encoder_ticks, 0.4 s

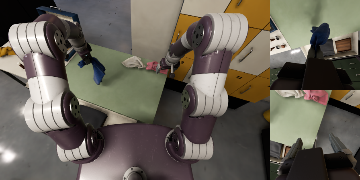R joints 1 36 -8 118 0 19 -9, 499 -194 460, 26 0 -96, 13 -99 4, 94. L joints 10 20 23 81 -5 47 -59, 518 284 522, 14 9 -99, -77 -61 -16, 9. Torso joints 877. Base. Head 0 60. Camera 10 0 1063, 50 0 -87, 0 -100 0
2057,2456,1953,3395,2052,2260,1948,94,2163,2278,2310,2973,1991,2582,1380,9,877,0,0,2048,2047,2731

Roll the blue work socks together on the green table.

2057,2456,1953,3395,2051,2261,1949,94,2225,2309,2295,2934,1990,2579,1311,5,877,0,0,2048,2046,2731
